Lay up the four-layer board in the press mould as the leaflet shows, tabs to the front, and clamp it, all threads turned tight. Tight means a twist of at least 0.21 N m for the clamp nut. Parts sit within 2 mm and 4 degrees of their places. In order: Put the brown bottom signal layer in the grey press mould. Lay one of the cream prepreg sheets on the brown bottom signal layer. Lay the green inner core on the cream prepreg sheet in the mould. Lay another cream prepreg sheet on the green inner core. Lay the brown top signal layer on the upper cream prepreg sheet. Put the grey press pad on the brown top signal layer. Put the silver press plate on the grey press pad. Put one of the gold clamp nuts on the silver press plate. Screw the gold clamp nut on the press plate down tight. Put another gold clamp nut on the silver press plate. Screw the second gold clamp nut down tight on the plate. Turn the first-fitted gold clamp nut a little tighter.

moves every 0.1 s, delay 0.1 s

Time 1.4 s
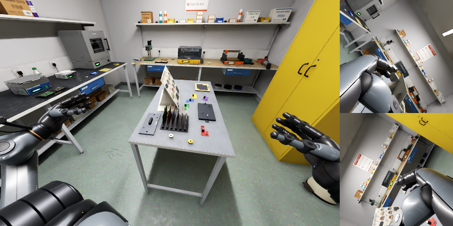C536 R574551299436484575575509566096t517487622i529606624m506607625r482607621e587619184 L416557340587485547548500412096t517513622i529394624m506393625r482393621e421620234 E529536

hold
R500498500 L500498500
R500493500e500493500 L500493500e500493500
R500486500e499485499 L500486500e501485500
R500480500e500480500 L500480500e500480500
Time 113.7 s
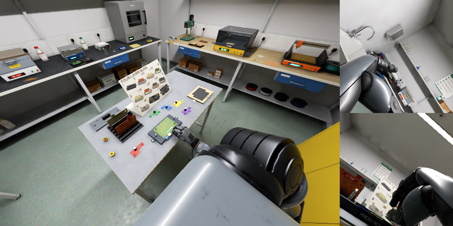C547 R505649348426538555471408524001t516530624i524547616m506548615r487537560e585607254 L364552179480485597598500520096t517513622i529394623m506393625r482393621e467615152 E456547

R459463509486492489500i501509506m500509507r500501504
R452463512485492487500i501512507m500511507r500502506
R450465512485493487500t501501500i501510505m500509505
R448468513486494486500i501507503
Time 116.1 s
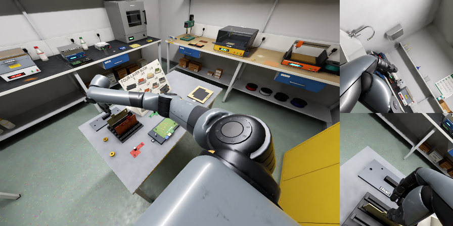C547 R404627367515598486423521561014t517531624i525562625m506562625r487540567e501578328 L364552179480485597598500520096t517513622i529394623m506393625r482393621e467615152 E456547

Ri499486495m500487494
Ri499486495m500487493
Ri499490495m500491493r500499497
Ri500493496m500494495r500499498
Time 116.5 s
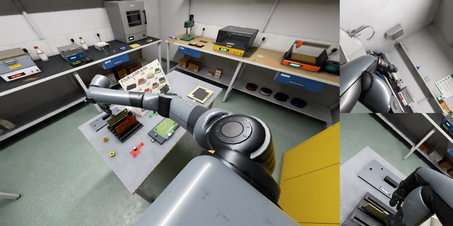C547 R404627367515598486423520561011t517520624i524547619m506548617r487538561e500578328 L364552179480485597598500520096t517513622i529394623m506393625r482393621e467615152 E456547

Ri500496496
Ri500497497
Ri500498497m500499499
Ri500498498
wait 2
R501508501
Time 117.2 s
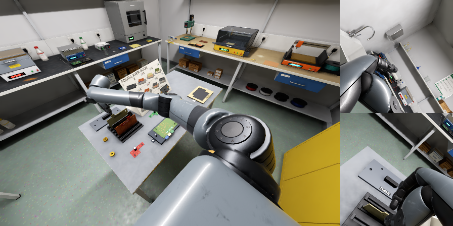C547 R404627367515598486423520561006t517519624i523541614m506544613r487538559e501578328 L364552179480485597598500520096t517513622i529394623m506393625r482393621e467615152 E456547

R501516502499501500500
R501520502
R500518500
R502514499
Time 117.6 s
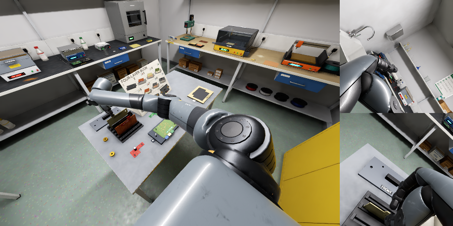C547 R404634367515598485424521561006t517519624i523541614m506544613r487538559e500580327 L364552179480485597598500520096t517513622i529394623m506393625r482393621e467615152 E456547

R504510497
R503505498
hold
R500500500
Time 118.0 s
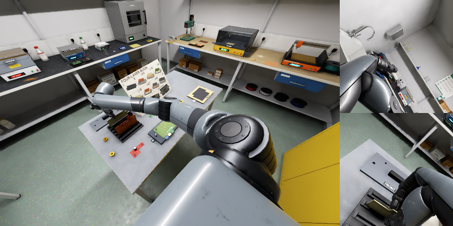C547 R405637367515598485424521561006t517519624i523541614m506544613r487538559e501582326 L364552179480485597598500520096t517513622i529394623m506393625r482393621e467615152 E456547

hold
Rt500514500
Rt500520498
Rt501520498
Rt502522495
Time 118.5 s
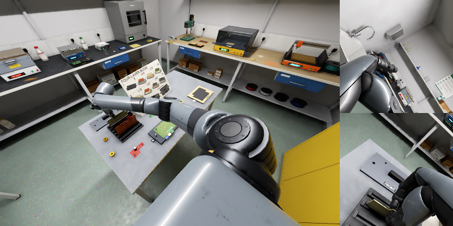C547 R405637367515598485424521562000t517530624i523542614m506544613r487538559e501582326 L364552179480485597598500520096t517513622i529394623m506393625r482393621e467615152 E456547

Rt502523494i500497498
Rt501523493i500495497
Rt500522493i499492495m500497499
Rt500522492i499490493m500494497
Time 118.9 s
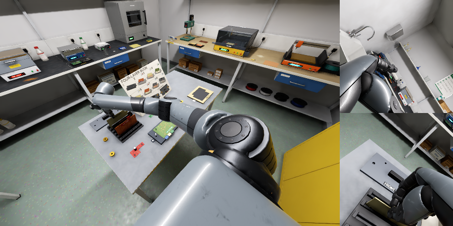C547 R405637367515598485424521561000t516533624i523544615m506546615r487538559e501582327 L364552179480485597598500520096t517513622i529394623m506393625r482393621e467615152 E456547

Rm500492496
hold
hold
R500493501t505522493i500496498m500498498
R500483501i499494497m500497497
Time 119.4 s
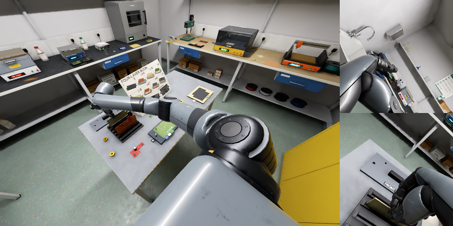C547 R405636367515598485424521561000t516532624i523543615m506545615r487538559e501582327 L364552179480485597598500520096t517513622i529394623m506393625r482393621e467615152 E456547

R500474500i499491495m500496495
R500468500t503521492m500494494
R499456500t502521492i499490493m500492493
R501447500500499501500t501522492i499489492m500491493e503480511
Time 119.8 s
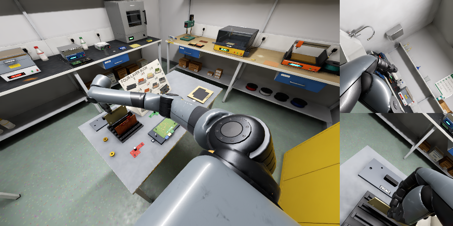C547 R405621367515598485424521562000t517533624i523543615m506545613r487538559e502577329 L364552179480485597598500520096t517513622i529394623m506393625r482393621e467615152 E456547

R511446497502496504500
R524452495504493509500
R538470492506489515500t504522492i500497498m500499501
R549485490509487520500t503522492i500495496m500498501
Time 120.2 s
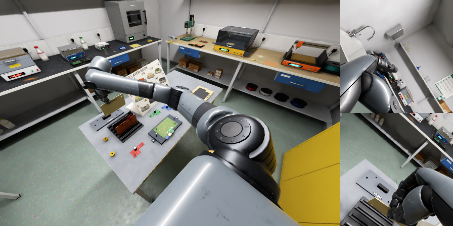C547 R414602365502600493416505554000t516533624i523543615m506545613r487538559e519577336 L364552179480485597598500520096t517513622i529394623m506393625r482393621e468615152 E456547

R555496489510487521500i499493495m500497501
R556502487511488522500t502522492i499490493m500495500
R554507487511491521500t501522492i499490494m500493498e589510474
R552512486511494520500m500491495e583506464
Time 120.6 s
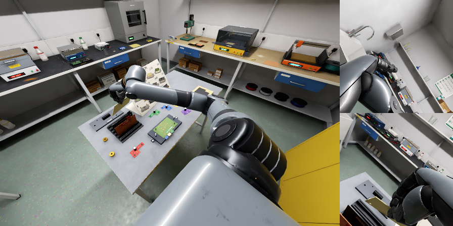C547 R437601360470595508413469538000t517533624i523544615m506545616r487538559e558585329 L364552179481485597598500520096t517513622i529394623m506393625r482393621e467615152 E456547

R549516486511496520500e569514452 L500500499
R549521487511498520500e560521441
R549525487512500520500e548525430
R552532486512503521500
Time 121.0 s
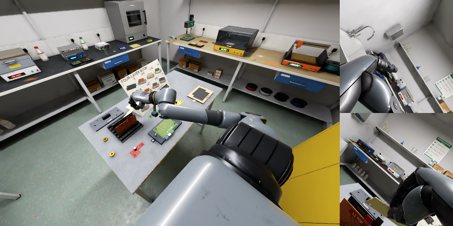C547 R457609356442578523426438527000t516532624i523543615m506545616r487538559e585593305 L364552179481485597598500520096t517513622i529394623m506393625r482393621e467615152 E456547

R553537487512506522500
R553542487512508521500
R549543487511510520500
R547546487510511521500
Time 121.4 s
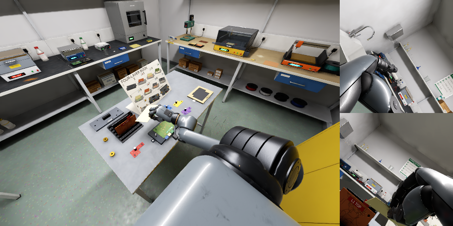C547 R479624351425551543453414521000t516532624i523543615m506544616r487538559e590604269 L364552179480485597598500520096t517513622i529394623m506393625r482393621e467615152 E456547

R543548488509512520500
R539547490508511518500
R532543491507509514500
R521536494505506509500
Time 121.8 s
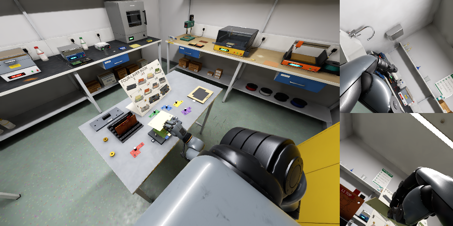C547 R497643348424524560480403514000t516532624i523543615m506544616r487538559e583610257 L364552179480485597598500520096t517513622i529394623m506393625r482393621e467615152 E456547

R510525497502503504500
R503513498
hold
hold
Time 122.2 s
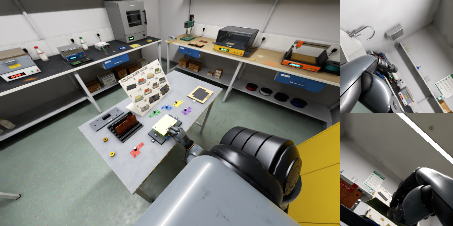C547 R499649347425520562484402513000t516532624i523543615m506544616r487538559e580612258 L364552179480485597598500520096t517513622i529394623m506393625r482393621e467615152 E456547

L500500500
R500501500500501500500
R500502500500502499500
R500503499500502498500
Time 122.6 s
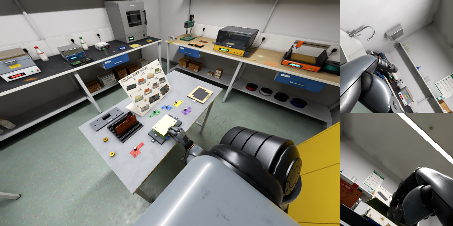C547 R499650347426521564484402513000t516532624i523543615m506544616r487538559e579612257 L364552179480485597598500520096t517513622i529394623m506393625r482393621e467615152 E456547

R500503499500502498500
R500504499500502499500
R500504500
R500504500
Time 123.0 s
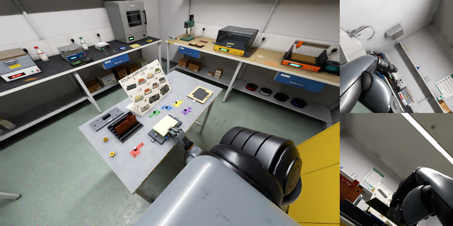C547 R499651347428522565483403514000t516532624i523543615m506544616r487538559e578613256 L364552179480485597598500520096t517513622i529394623m506393625r482393621e467615152 E456547

R500504500499500499500
R500503500499500498500
R500501500498500498500
R500501500498500498500
